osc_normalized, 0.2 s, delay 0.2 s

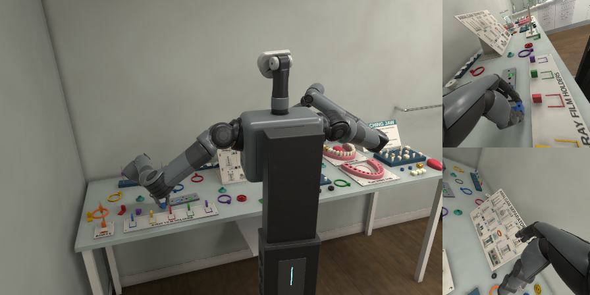R 481 -200 1170, 0 0 -100, 77 64 0, 96, tips 17 -13 122, 29 106 123, 6 107 125, -18 107 121. L 300 500 890, -28 -12 -95, -55 83 6, 4, tips 16 -32 123, 25 -61 125, 6 -44 66, -13 -40 58. Base. Camera -1068 326 1754, 91 -8 -40, -11 -99 -4

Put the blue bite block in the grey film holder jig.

[0.000, 0.000, 0.000, 0.000, 0.000, 0.000, -1.00, 0.000, 0.000, 0.000, 0.000, 0.000, 0.000, 0.000, 0.000, 0.000, 0.000, 0.000, 0.000, -0.005, 0.002, 0.151, 0.000, 0.000, 0.000, 1.00, 0.000, 0.000, 0.000, 0.000, 0.000, 0.000, 0.000, -0.006, -0.010, 0.000, 0.000, 0.000, 0.000, 0.000, 0.000]
